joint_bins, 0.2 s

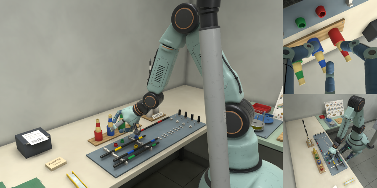R joints -12 15 139 -10 -31 -23, 452 132 86, 68 26 -68, 44 60 67, 45, tips 0 -31 147, 26 15 147, -26 15 147. Torso joints 161. Base. Camera -342 762 603, 67 -67 -33, -71 -71 1

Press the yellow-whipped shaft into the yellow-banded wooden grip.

123 122 122 130 159 77 82 128 128 128 128 128 128 128 128 128 128 128 128 128
